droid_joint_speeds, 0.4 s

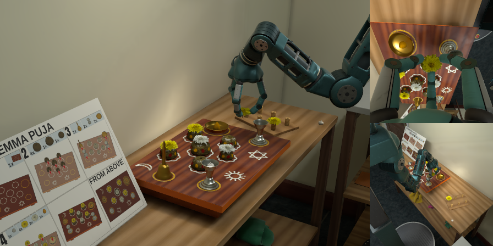R joints -30 16 113 -34 -102 -138, 448 142 160, 0 0 -100, -89 46 0, 37, tips 0 -26 152, 24 14 152, -23 13 152. Torso joints 697. Base. Camera -166 1531 763, 46 -79 -40, -86 -51 3

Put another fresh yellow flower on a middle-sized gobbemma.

[-0.27, 0.22, -0.30, 0.00, 0.07, 0.04, 0.85, 0.000, 0.000, 0.000, 0.000, 0.000, 0.000, 0.000, 0.000, 0.000, 0.000, 0.000, 0.000, 0.000]
